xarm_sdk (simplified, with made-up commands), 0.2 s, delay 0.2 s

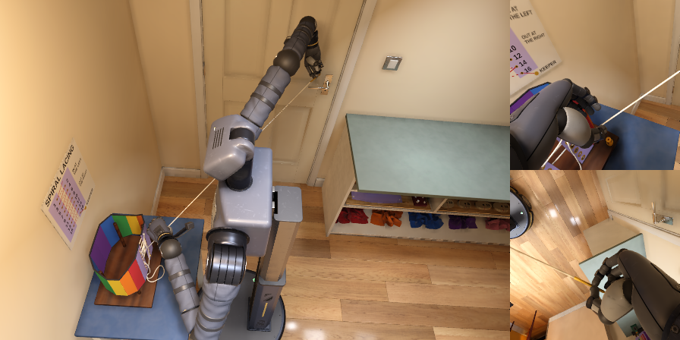R -256 -662 594, -49 70 -52, 7 -56 -82, 0, tips 18 38 106, 19 52 108, 7 44 65, -10 43 58, -22 41 52. L 330 -77 255, -3 -45 -89, -74 61 -28, 27, tips 15 -26 124, 21 -68 125, 4 -67 125, -12 -68 122, -28 -70 109. Base. Camera 46 649 1600, -4 -61 -79, -100 -3 7
right.set_servo_cartesian([-255.7, -662.3, 593.7, -122.3, 13.1, 26.9])
right.set_gripper_position(0)
right.move_thumb(18.1, 38.1, 106.2)
right.move_index(19.4, 52.2, 108.2)
right.move_middle(6.8, 44.1, 65.1)
right.move_ring(-9.9, 42.6, 57.5)
right.move_little(-21.9, 41.0, 52.1)
left.set_servo_cartesian([330.1, -76.7, 255.0, -162.5, -20.6, -135.4])
left.set_gripper_position(236)
left.move_thumb(15.1, -25.8, 124.1)
left.move_index(21.1, -67.6, 125.3)
left.move_middle(4.0, -67.4, 125.3)
left.move_ring(-12.2, -67.8, 121.9)
left.move_little(-27.5, -70.3, 109.5)
base.move(0.0, 0.0, 0.0)

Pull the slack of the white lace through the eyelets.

right.set_servo_cartesian([-270.1, -678.4, 607.8, -124.9, 13.1, 27.3])
right.move_thumb(18.1, 40.8, 104.6)
right.move_index(19.4, 49.0, 105.8)
right.move_middle(6.7, 44.1, 65.1)
right.move_ring(-10.0, 41.9, 58.1)
right.move_little(-21.6, 41.0, 52.0)
left.set_servo_cartesian([329.4, -79.8, 244.3, -162.5, -20.6, -135.4])
left.set_gripper_position(242)
left.move_thumb(15.2, -26.2, 124.0)
left.move_index(21.1, -67.6, 125.2)
left.move_middle(4.0, -67.3, 125.3)
left.move_ring(-12.2, -67.7, 121.9)
left.move_little(-27.5, -70.1, 109.5)
base.move(-0.1, 0.0, 0.0)
